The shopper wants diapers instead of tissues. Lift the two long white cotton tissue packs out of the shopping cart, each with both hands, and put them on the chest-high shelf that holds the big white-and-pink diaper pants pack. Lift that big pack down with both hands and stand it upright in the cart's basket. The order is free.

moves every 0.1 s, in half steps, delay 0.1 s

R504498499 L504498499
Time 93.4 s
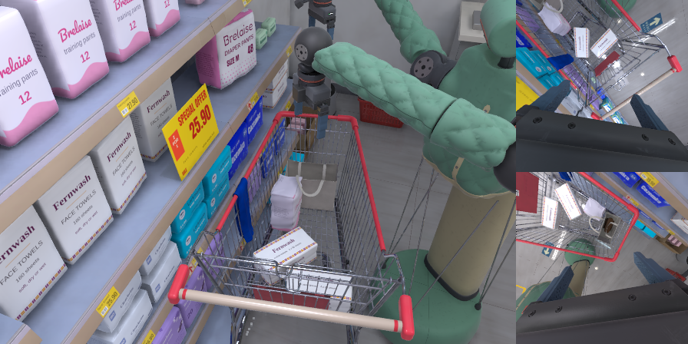C541 R550660614500600500460500592110e621634714 L526658478500600500540500408110e618622393

R504492499 L504492499
R504480499e491482496 L504480499e490488507
R506466498e489466497 L504464499e490472507
R506452498e491454496 L506452498e490464507
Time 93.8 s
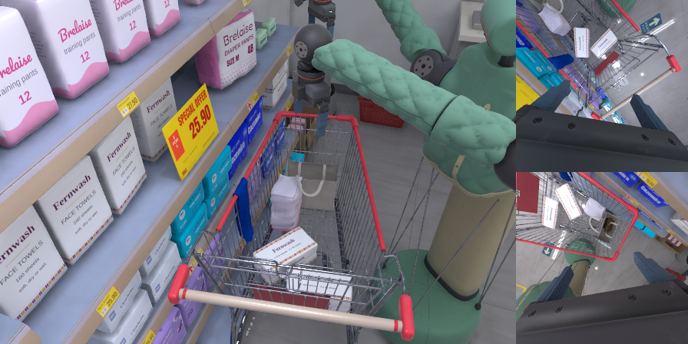C541 R549656614500600500460500592110e621630714 L526654478500600500540500408110e618619393

R506446498e490452494 L506448498e488464510
R504452499e490456494 L503452497e488464510
R502458499e489460497 L501460498e488466508
R502458499e489458497 L502458499e488464508
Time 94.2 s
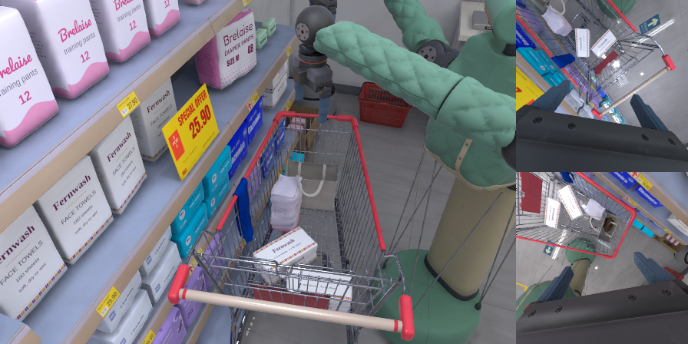C541 R550646614500600500460500592110e621621714 L526644478500600500540500408110e618610393

R504456499e489456497 L504456499e488464508
R506456498e491458496 L506458498e490464507
R506458498e491458496 L506460498e490466507
R506464498e489462497 L506464498e487470506
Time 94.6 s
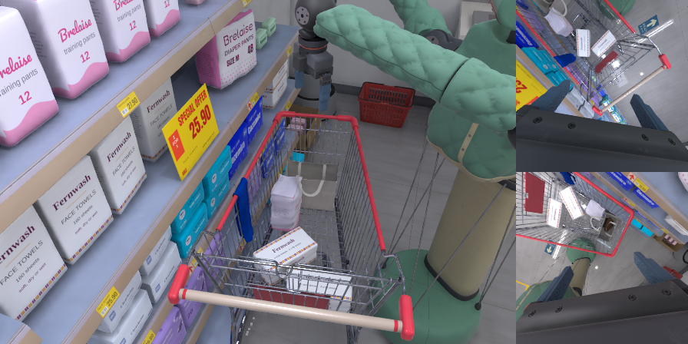C541 R550637614500600500460500592110e622612714 L526635478500600500540500408110e618601393

R504472499e485468500 L504472499e487474506
hold
hold
hold
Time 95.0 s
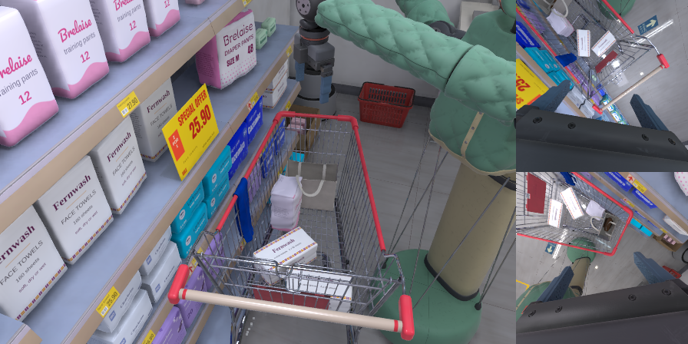C541 R550635614500600500460500592110e621608714 L526632478500600500540500408110e618597393

hold
hold
R504496499
R494504500502498501500
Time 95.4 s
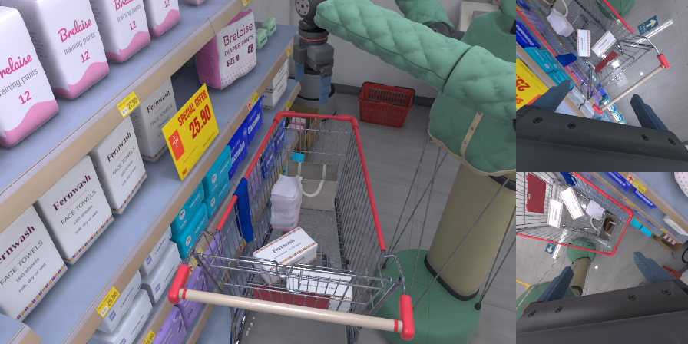C541 R549634614500600500460500592110e621608714 L526632478500600500540500408110e618597393

R479512500505494503497
R459524501510488506500
R442536500515484508494 L501498498
R427546499517482510500
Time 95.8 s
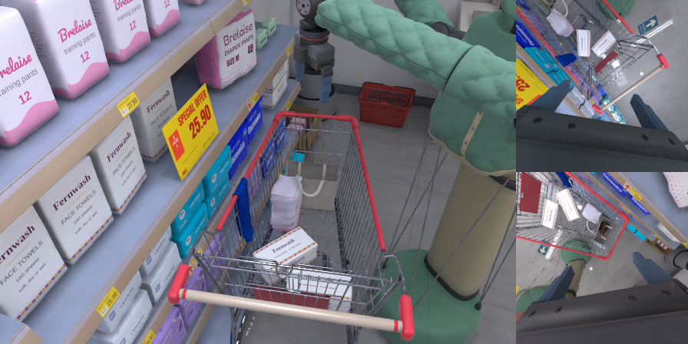C541 R540640614496600507453492588104e615606711 L526632478500600500540500408110e618597393

R418550502519480509500
R414552503520478511500
R413552501520476511495
R416552503520476511500
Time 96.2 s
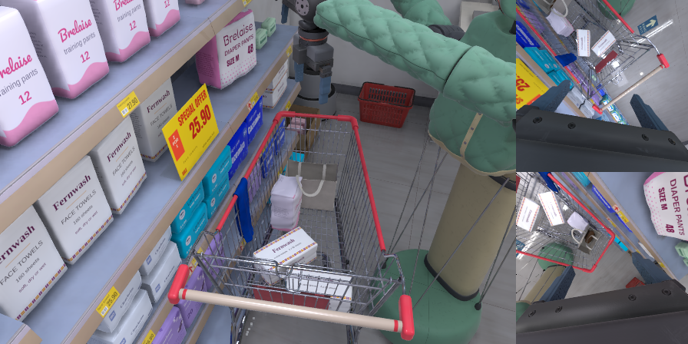C541 R521652615488597520441477577099e605600705 L526632478500600500540500408110e618597393

R415554507520478513497
R421556516517480518500
R433556527516482520497
R446558544515484525500
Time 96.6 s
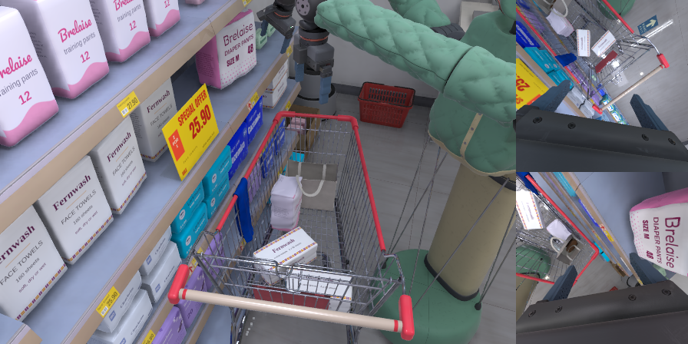C541 R503665618474591531433460563093e597599700 L526632478500600500540500408110e618596393

R455560556512486530496
R462562565512486534500
R467562567512486534497
R469560567512488534500
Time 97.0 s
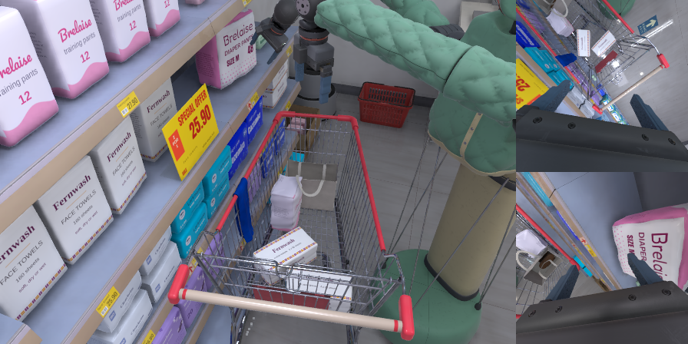C541 R493680632451580534439440552086e601612708 L526632479500600500540500408110e618596393

R467558561512490534497
R458558551514494529500
R451556539517498524497
R439552519520506519500
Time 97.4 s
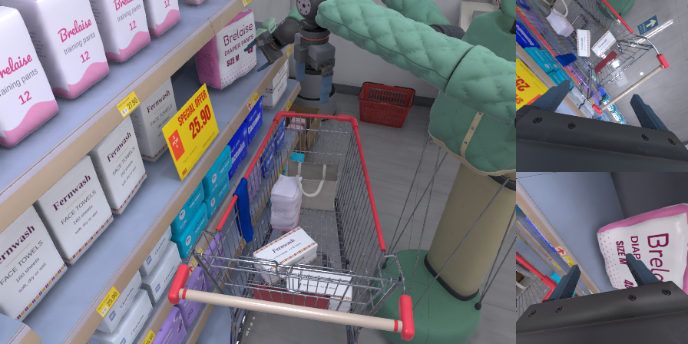C541 R483693642433564539451423541080e601618710 L526632478500600500540500408110e619597393

R427508506522512521496
R458520507513512509500 L502496501
R500526515504508501500 L505496503
L510494499
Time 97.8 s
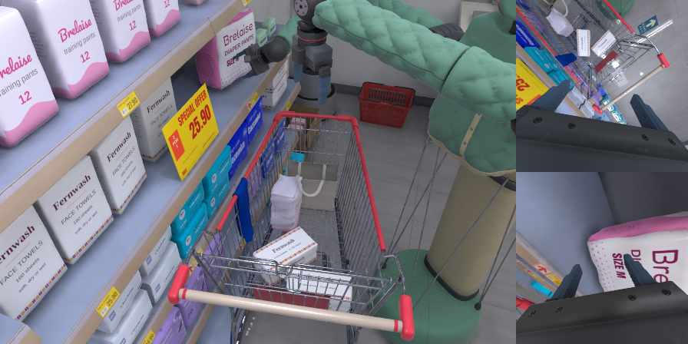C541 R473701644433555550459417537076e592644712 L525632479501600500540500408110e618597393

hold
R512492499
L503498495
L498500501
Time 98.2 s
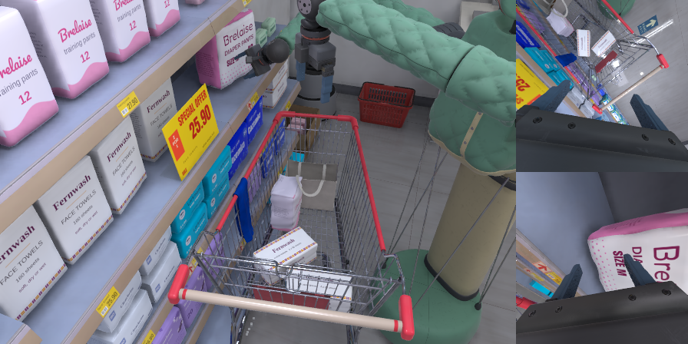C541 R474699643432554550459416536076e591644712 L527631478500600500540500408110e619597392

R504500505
hold
L506496498
R510492506500500500494e499534502
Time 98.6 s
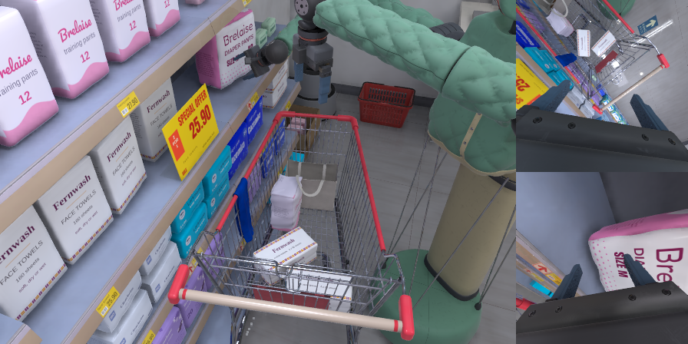C541 R473700644433555550459416537076e591645712 L525632479500600500540500408110e618597393

R506494507502500501500e499596504
R501498504502502501500e501672502
R490506503505504503500e491722484
R482514501507508502500
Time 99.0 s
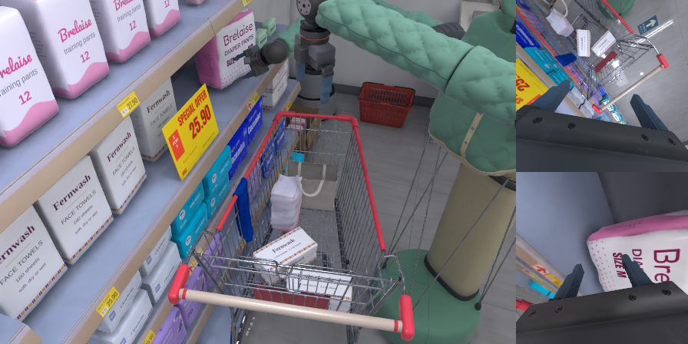C541 R472700644433553552460415535070e591668712 L526631478500600500540500408110e618596393

R472520495511510503500
R460514490514512504500
R457518487516514506500
R457518487516516506500 L507496496
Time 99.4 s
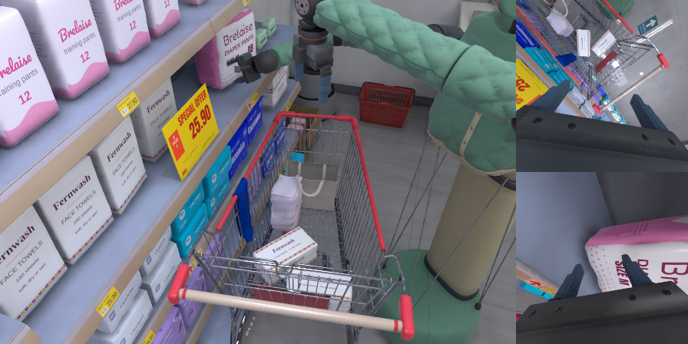C541 R463705643437547562465412531070e583695701 L526632478500600500540500408110e619597393

R458518491516516506500
R457518493516516506500
R459518493514514504500
R463518494512512505500 L504498501
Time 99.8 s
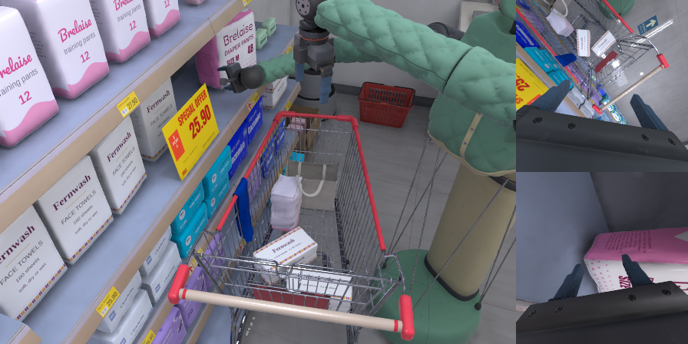C541 R453710640444537574471407524070e573708688 L526632478500600500540500408110e619596393

R471514493511510503500 L504498499
R482506495509506502500
R491502496505504503500
hold
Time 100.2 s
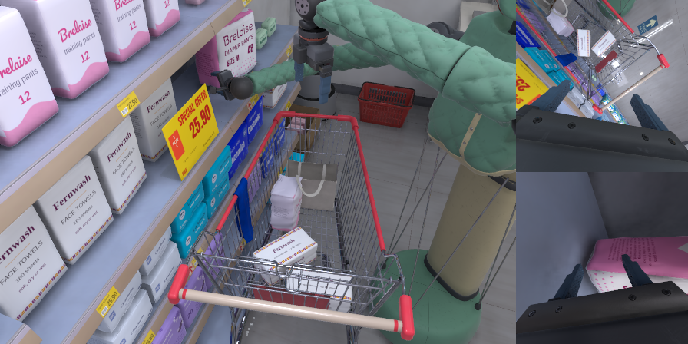C541 R447713640448531579474405520070e568712682 L526632478500600500540500408110e619596393

R502496499500500500500
hold
hold
hold
